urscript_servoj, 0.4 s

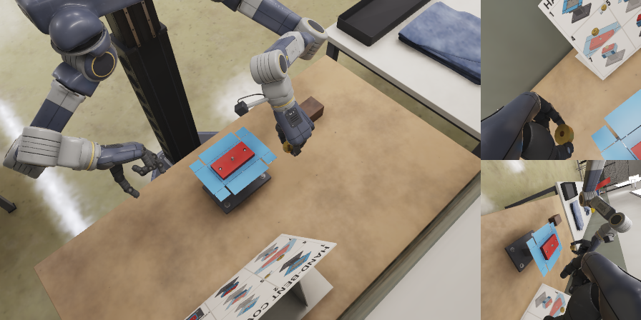R joints 81 65 -50 108 107 -97 -81, 400 -297 276, 53 6 -85, -11 99 0, 43, tips 15 7 124, 15 87 125, 6 43 74, -10 40 66, -21 39 59. L joints 16 67 -63 92 38 -100 49, 522 43 181, -12 7 -99, -99 10 13, 14, tips 15 -26 124, 16 -66 125, 6 -45 63, -10 -42 56, -22 -42 51. Torso joints 590. Base. Camera 867 -364 1005, -42 30 -86, 67 74 -7
servoj([1.4171, 1.1261, -0.8677, 1.8868, 1.8624, -1.6977, -1.4111]) # right
rq_move(141) # right
set_thumb([0.015, 0.007, 0.124]) # right
set_index([0.015, 0.087, 0.125]) # right
set_middle([0.006, 0.043, 0.074]) # right
set_ring([-0.010, 0.040, 0.066]) # right
set_little([-0.021, 0.039, 0.059]) # right
servoj([0.2865, 1.1675, -1.0962, 1.6118, 0.6681, -1.7540, 0.8509]) # left
rq_move(218) # left
set_thumb([0.015, -0.026, 0.124]) # left
set_index([0.016, -0.066, 0.125]) # left
set_middle([0.006, -0.045, 0.063]) # left
set_ring([-0.010, -0.042, 0.056]) # left
set_little([-0.022, -0.042, 0.051]) # left
set_torso([0.590])
set_base([0.000, 0.000, 0.0000])

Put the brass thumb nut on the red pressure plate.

rq_move(140) # right
servoj([0.1337, 1.1259, -1.1579, 1.7937, 0.5823, -1.7549, 1.0009]) # left
rq_move(255) # left
set_thumb([0.019, -0.057, 0.112]) # left
set_index([0.021, -0.035, 0.112]) # left
set_ring([-0.011, -0.041, 0.057]) # left
set_little([-0.021, -0.041, 0.052]) # left
set_base([0.000, 0.000, -0.0001])
